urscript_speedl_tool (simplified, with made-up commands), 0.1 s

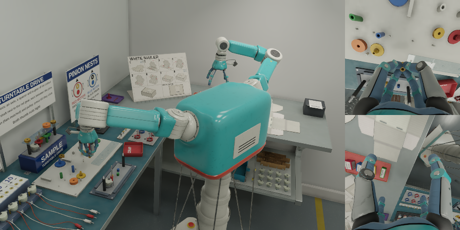R 292 681 1756, -1 100 -1, -71 -1 -70, 126, tips 0 -73 123, 72 0 123, 0 72 123, -72 0 123. L -339 853 1223, 0 100 0, -62 0 78, 6, tips 0 10 122, 9 0 122, 0 -9 122, -10 0 122. Base. Camera 925, 2 46 89, 100 -5 0

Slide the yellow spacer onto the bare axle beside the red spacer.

right: speedl(in_tool([0.000, 0.000, 0.000, 0.00, 0.00, 0.00]), a=5)
right: rq_move(0)
right: set_thumb([0.000, 0.000, 0.000])
right: set_index([0.000, 0.000, 0.000])
right: set_middle([0.000, 0.000, 0.000])
right: set_ring([0.000, 0.000, 0.000])
left: speedl(in_tool([-0.056, -0.214, -0.059, -0.02, 0.01, -0.32]), a=5)
left: rq_move(255)
left: set_thumb([0.000, 0.000, 0.000])
left: set_index([0.000, 0.000, 0.000])
left: set_middle([0.000, 0.000, 0.000])
left: set_ring([0.000, 0.000, 0.000])
set_base([0.000, 0.000, 0.00])
